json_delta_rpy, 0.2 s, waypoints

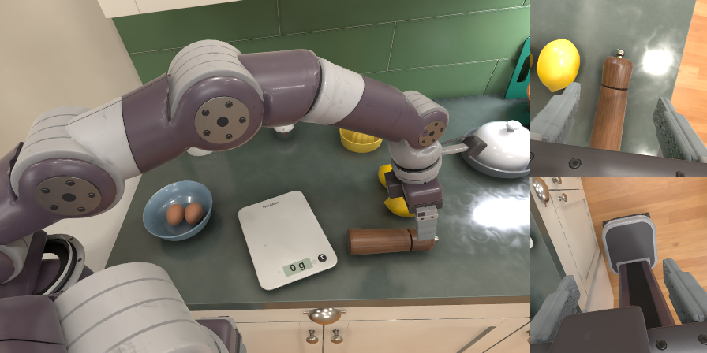R 347 43 1155, 0 0 -100, 0 -100 0, 94. L 647 348 1037, 24 -1 -97, -1 -100 0, 80. Camera 436 6 1534, -11 68 -73, 99 2 -13

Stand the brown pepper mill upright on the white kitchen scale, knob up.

{"right": {"rotation": {"roll": 0.1, "pitch": -0.1, "yaw": 0.0}}, "left": {"position": {"x": -7.5, "y": -0.6, "z": -14.7}}}
